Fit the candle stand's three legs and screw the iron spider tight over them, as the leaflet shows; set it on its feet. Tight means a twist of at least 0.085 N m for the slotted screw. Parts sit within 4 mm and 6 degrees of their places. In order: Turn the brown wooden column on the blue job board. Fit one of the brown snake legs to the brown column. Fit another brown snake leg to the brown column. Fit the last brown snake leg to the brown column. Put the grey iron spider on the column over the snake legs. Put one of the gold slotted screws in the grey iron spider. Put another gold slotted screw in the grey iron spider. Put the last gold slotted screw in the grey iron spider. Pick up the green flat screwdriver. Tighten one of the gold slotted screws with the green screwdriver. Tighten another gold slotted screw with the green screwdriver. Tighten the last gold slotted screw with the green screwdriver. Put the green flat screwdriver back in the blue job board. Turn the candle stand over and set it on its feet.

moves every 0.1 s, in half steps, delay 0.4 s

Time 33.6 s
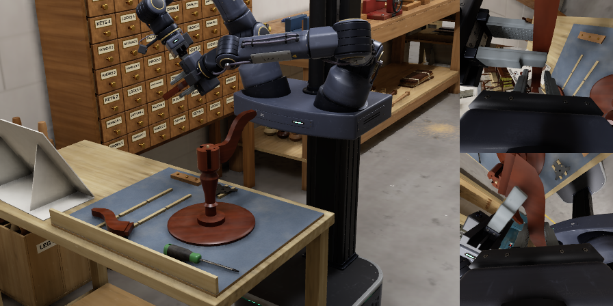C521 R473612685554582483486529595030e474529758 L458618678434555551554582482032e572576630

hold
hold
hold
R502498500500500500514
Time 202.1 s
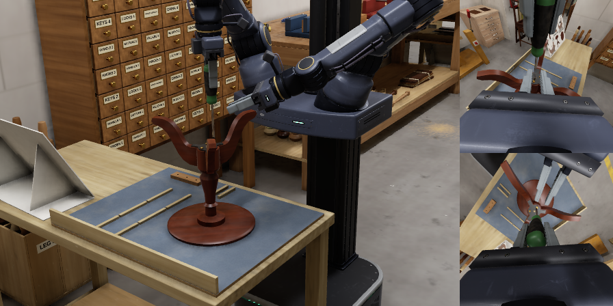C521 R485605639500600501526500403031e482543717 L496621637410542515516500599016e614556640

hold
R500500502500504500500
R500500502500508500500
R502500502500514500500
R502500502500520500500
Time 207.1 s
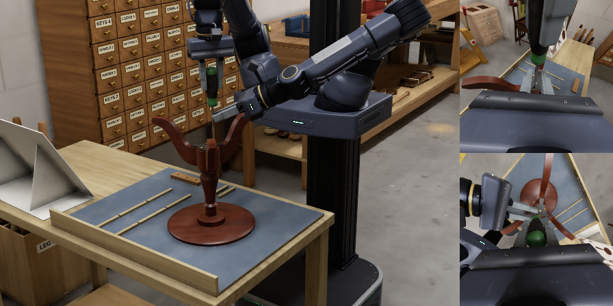C521 R485607638500600500402500479031e490540716 L485628639411542515517500599016e606563633

R504502500498610500500
R502502500498612498500
R502502500498610498500
R502502502498614498500e531502491
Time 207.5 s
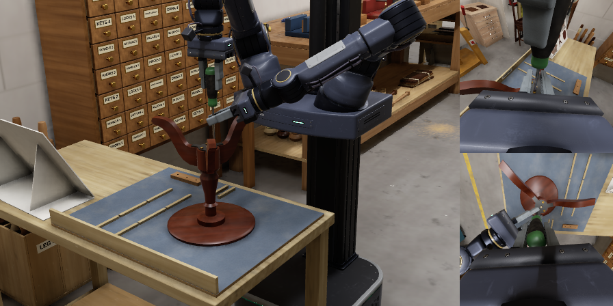C521 R485607638499600500417499556031e495539716 L482629639411542515516500599016e603566631

R502502502498612500500
R502502502498610500500
R500502502498610500500
R500502502498612500500
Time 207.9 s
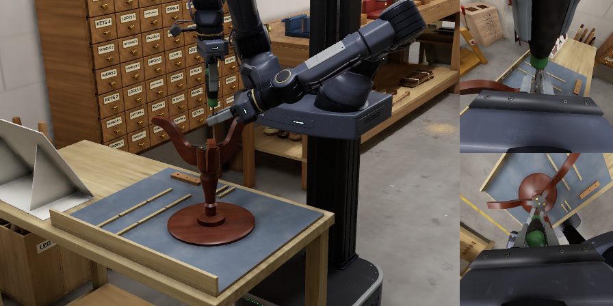C521 R485607638499600501484499599031e500539715 L482630639411542515516500599016e602566631

R502502502498612502500
R502502502498614502500
R500502502498610502500
R500502502498590500500
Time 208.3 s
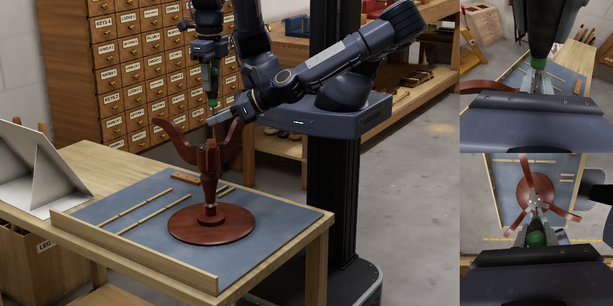C521 R485607638500600501560499580031e506539713 L482630639411542515516500599016e602566631

R500504502498562500514 L500498502500500500484
R500504502498534500510
R502504502498514502500
hold
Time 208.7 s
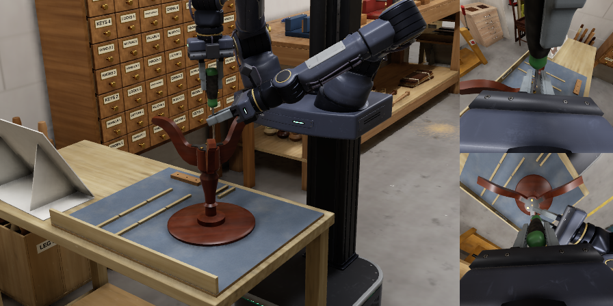C521 R485607638500600501599500514031e511540711 L482630639411542515516500599016e602566631

R500498502500500500500
hold
R500498504
hold
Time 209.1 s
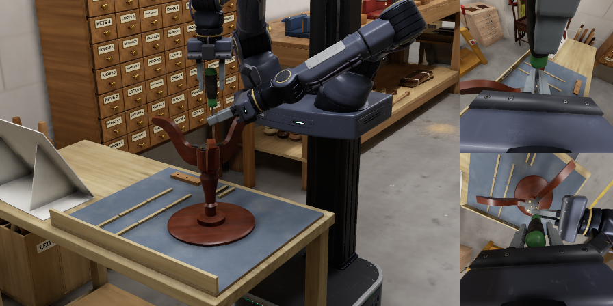C521 R485608638499600501600501492041e513541711 L482630639411542515516500599005e603566631

hold
hold
R500498502500478500500
R500498502500450500500
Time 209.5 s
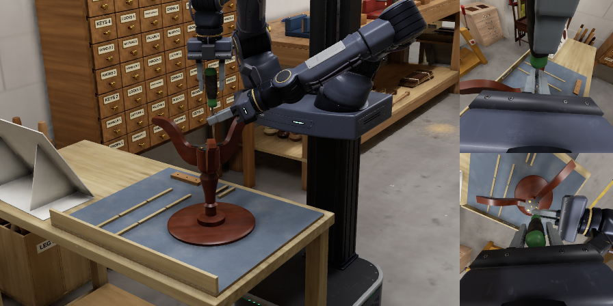C521 R485608638500600501600500492041e513541711 L482630639411542515516500599005e603566631

R500498504500420500500
R500498504500398500500
R500498502498390500500
R500498502498388500500
R500498502500386500500
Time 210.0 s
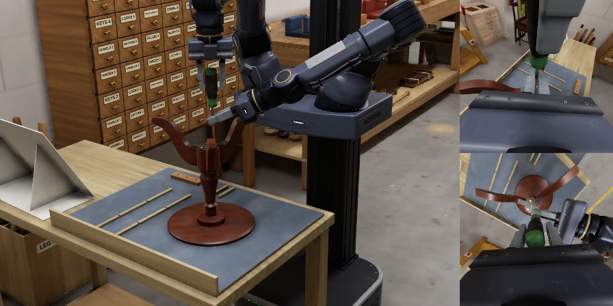C521 R485608638500600501600500509041e512541711 L482630639411542515516500599005e603566631

R500498502500386500500
R500498502500384500500
R500498504500388500500
R502498504500386500500
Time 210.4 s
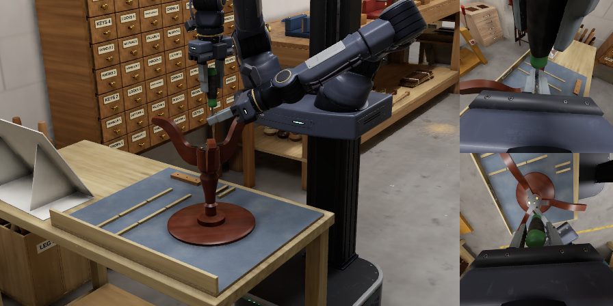C521 R485608638499600500565501576041e507539713 L482630639411542515516500599005e603566631

R502498504500386500500
R502498504500388500500
R500498504500388500500
R500498504500388500500
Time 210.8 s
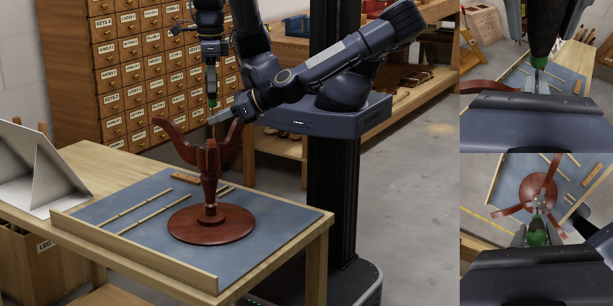C521 R485608638499600499487501599041e501539715 L482630639411542515516500599005e603566631

R500498504500388500500
R500498504500408500500
R500498504500434500460
R502498502500464500500
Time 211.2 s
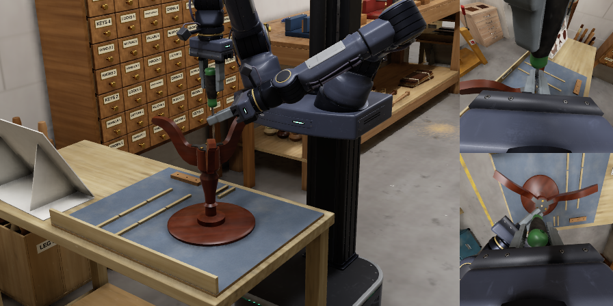C521 R485608638500600499418500557041e496539716 L482630639411542515516500599005e603566631

hold
hold
hold
hold
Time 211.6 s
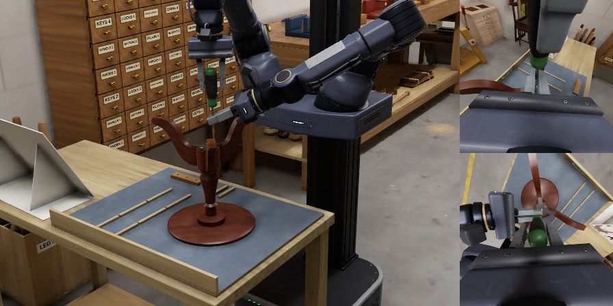C521 R485607638501600499400501494041e492540717 L482630639411542515516500599005e603566631

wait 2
R502500504500524500500 L498498504500500500514
R502500504500550500500 L498498504500500500511
R502500502500582498500
R502500502500602498500
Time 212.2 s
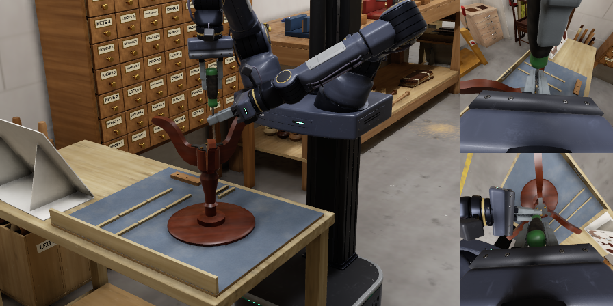C521 R485607638500600499401500488029e491540717 L482630639410542515516500599005e603567631

R502500502500612498500
R502500502500616498500
R502500502498616498500
R502500502498612498500 L502500502
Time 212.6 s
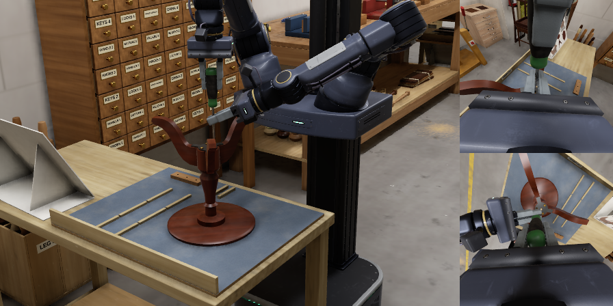C521 R485607638500600499402500521029e493539716 L482630639410542515517500599005e603567631

R502502502498612498500e529502490
R502502502498614498500
R502502502498614500500
R502502500498614498500
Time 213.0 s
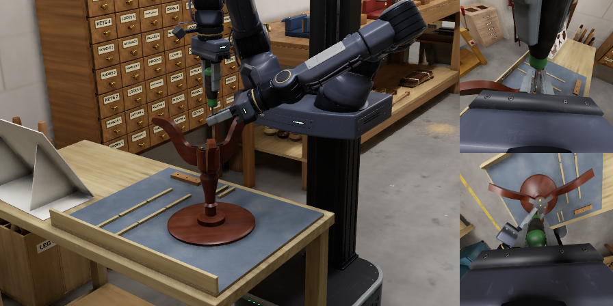C521 R485607638499600500450499587029e499539715 L482629639411542515517500599016e603567631

R502502500498612498500
R502502502496612500500
R502502502496614500500
R500502502496610500500
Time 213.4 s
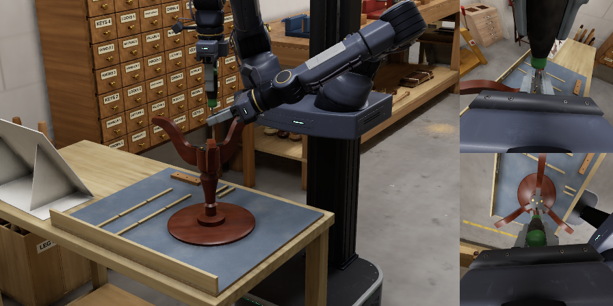C521 R485607638498600501531500595029e505539714 L482630639410542515517500599016e603567631

R500502500498590500500
R500502500498568500515 L500498502500500500484
R500502502496534500512
R500502502
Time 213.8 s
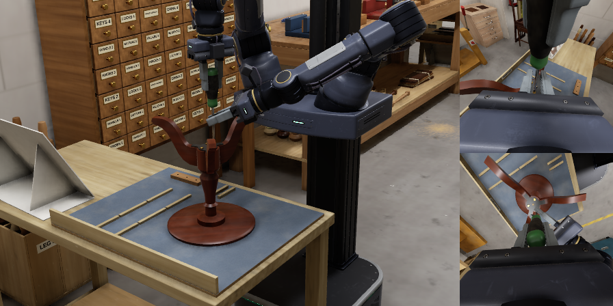C521 R485608639499600502591500541029e510540712 L482630639410542515516500599016e603567631

hold
R500502500498500500500
hold
L500498502498500500500
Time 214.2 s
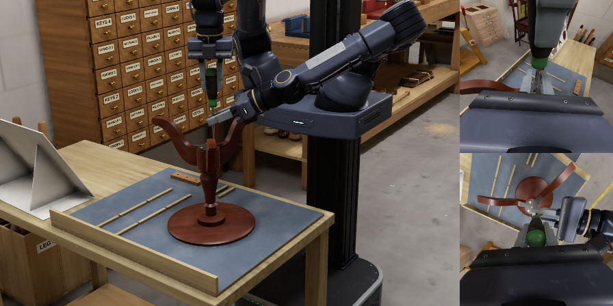C521 R485608639500600502600501492029e513541711 L482630639410542515516500599016e603567631

hold
hold
R500498502500476500500
R500498502500448500500
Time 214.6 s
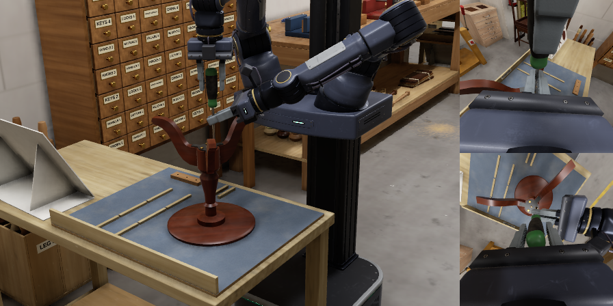C521 R485608638500600501600501491041e513541711 L482630639411542515517499599005e603567631

R498498504500420500500
R498498504500400500500
R500498502500390500500
R500500502500384500500
R500498502500384498500
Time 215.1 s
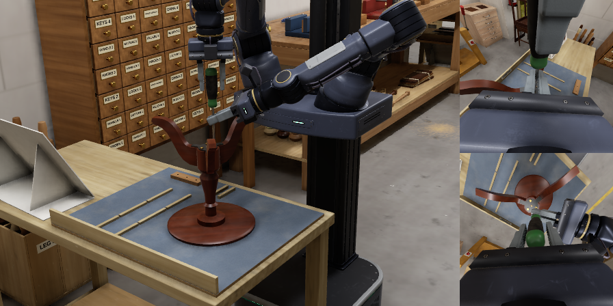C521 R485608638499600501600501510041e512541711 L482630639411542515517499599005e603567631

R500498502500384498500
R502498502500386500500
R502498504500388500500
R502498504500388500500
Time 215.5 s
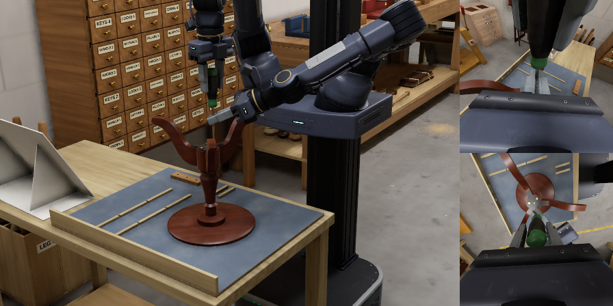C521 R485608638499600500565500576041e507539713 L482630639411542515517499599005e603567631

R500500504500386500500
R500500504500386500500
R502498502500388498500
R502498504500386498500
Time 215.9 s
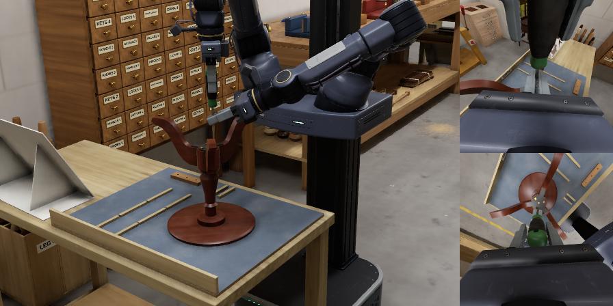C521 R485608638499600500486500599041e501539715 L482630639411542515517500599005e603567631

R500498504500386500500
R500498504500386500500
R500498504500386500500
R500498504500386500500
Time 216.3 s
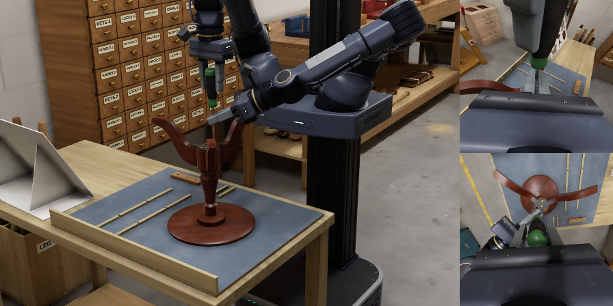C521 R485608638500600500417500556041e496539716 L482630639411542515517500599005e603567631

R500498504498386500500
R500500504500386500500
R500498504500384500500
R500498502500384500500
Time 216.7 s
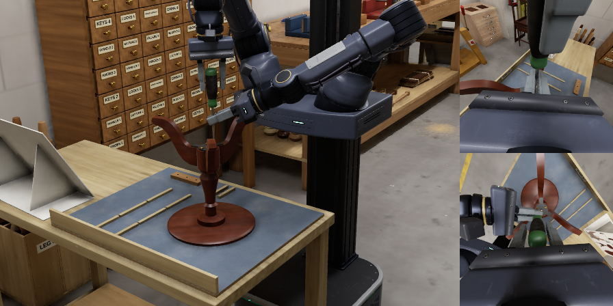C521 R485608638501600500403501476041e490540716 L482630639411542515517500599005e603567631

R498498504500386500500
R500500504500386500500
R500498504500386500500
R500498502500386500500
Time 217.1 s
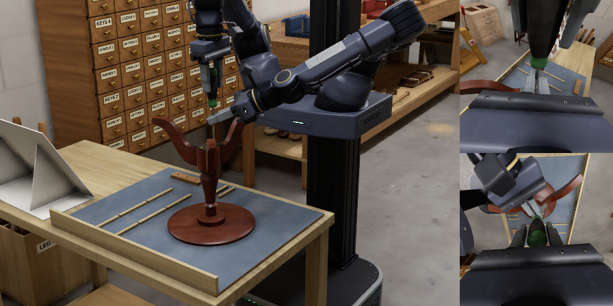C521 R485608639501600500453501412041e486542717 L482630639411542515517500599005e603566631

R500498502500386500500
R500500502500386498500
R500500502500390498500
R500498502498410500500
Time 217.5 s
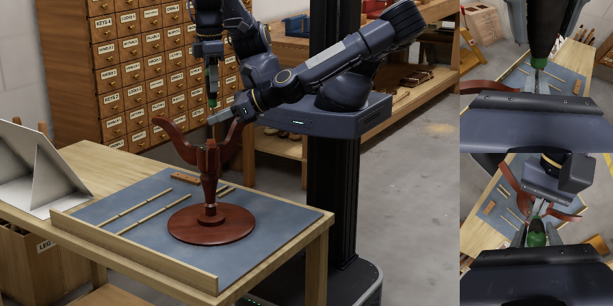C521 R485608639500600501534501406041e481544717 L482630639411542515517500599005e603566631

R500498504498434500460
R500498504500464500500
hold
hold
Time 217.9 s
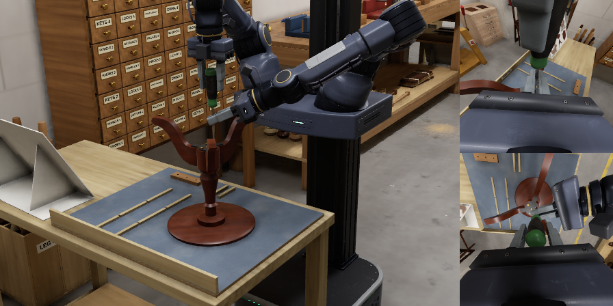C521 R485608638500600501592500462041e478547716 L482630639411542515517500599005e603566631

hold
hold
hold
hold
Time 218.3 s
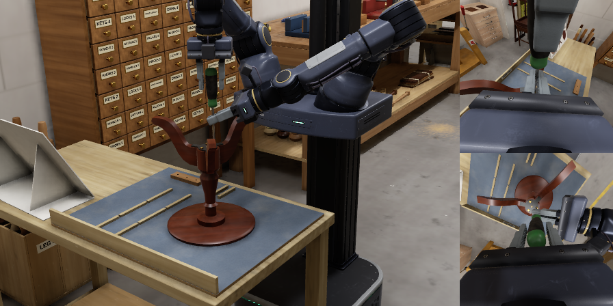C521 R485608638500600501600500492035e476548716 L482630639411542515517500599005e603566631

R500498502500524500500 L500498502500500500514
R500500502500550500500 L500498502500500500511
R502500504500580500500
R502500504498602500500
R502500504500614500500 L500500502
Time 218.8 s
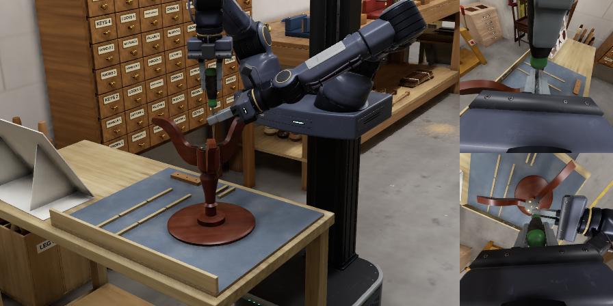C521 R485608638500600501600500490029e476548716 L482630639411542515517500599005e603566631

R502500502500612500500
R502500502500614500500
R504500502500616500500
R502500502500616500500
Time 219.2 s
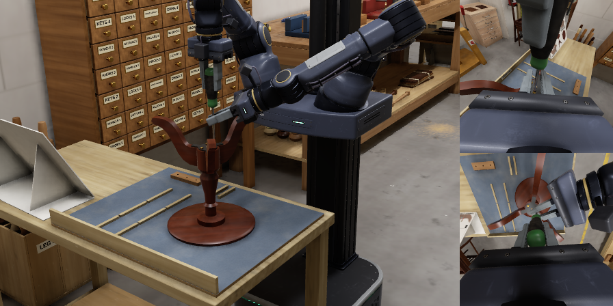C521 R485608639500600501575500434029e479546717 L482629639411542516517500599016e602566631

R502500502498616498500
R502500502498614498500
R504500502498616500500
R504500500500614500500
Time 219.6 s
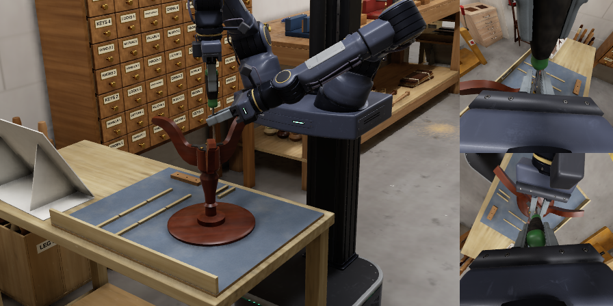C521 R485608638500600501501501400029e483543717 L482630639411542515517500599016e602566631

R502500500498614498500
R502500500498614498500
R502500502498616498500
R502500500498614498500
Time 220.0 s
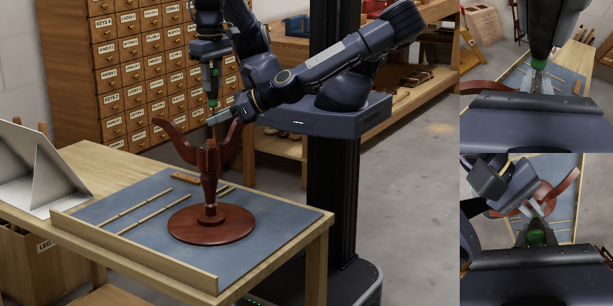C521 R485608639500600500426500432029e487541717 L482630639411542515517500599016e602566631

R500500500498616498500e529496494
R502500500498614500500
R502500500498616500500
R500500502498614500500
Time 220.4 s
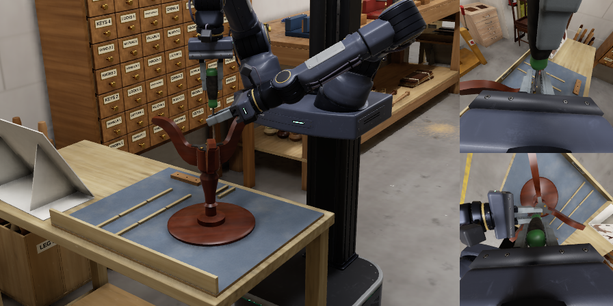C521 R485608638500600500400500509029e492540716 L482630639411542515517500599016e602566631

R500500502496612500500
R500502502498612500500
R500502502498614500500
R500502502498614500500
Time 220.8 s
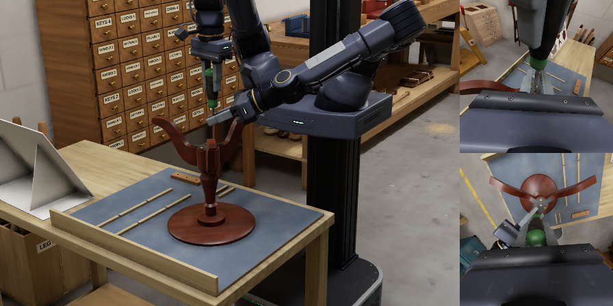C521 R485608638499600501441499581029e498539715 L482630639411542515517500599016e602566631

R500502502498616500500
R500502502498612500500
R500502502498612500500
R500502504498616500500
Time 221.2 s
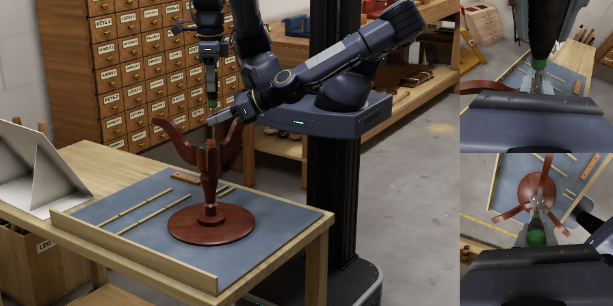C521 R485608638499600501520500598029e503539714 L482630639411542515517500599016e602566631

R500502504498612500500
R500502504500590500500
R500502502500564500515 L500498504498500500484
R500502502500534500512
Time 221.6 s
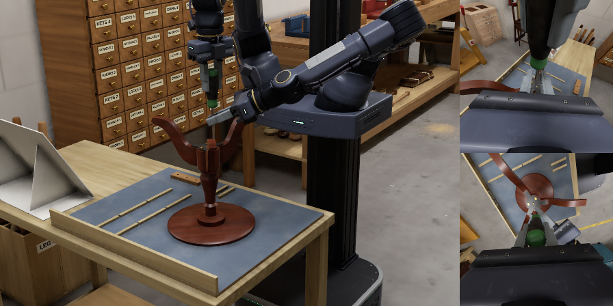C521 R485608638499600501586500551029e508540712 L482630639411542515517500599016e602566631

hold
R500502504498502500500
hold
hold
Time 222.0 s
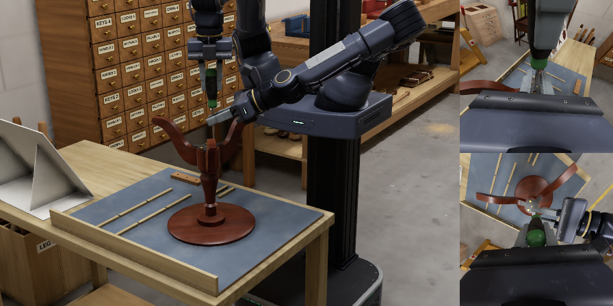C521 R485608638500600501600500494029e512541711 L482630639411542515517500599016e602566631

hold
hold
R500498502500476500500
R500498502500450500500
